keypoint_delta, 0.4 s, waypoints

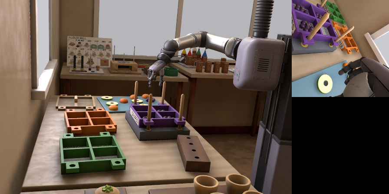R 67 299 1396, 0 100 0, -74 0 -68, 35, tips 13 6 105, 13 73 106, 5 36 62, -8 34 55. Base. Camera 420, 2 25 97, 100 -7 0

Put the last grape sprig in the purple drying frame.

R485556590509500498493501503t500499500i500500500m500500499r500500500 B500500500
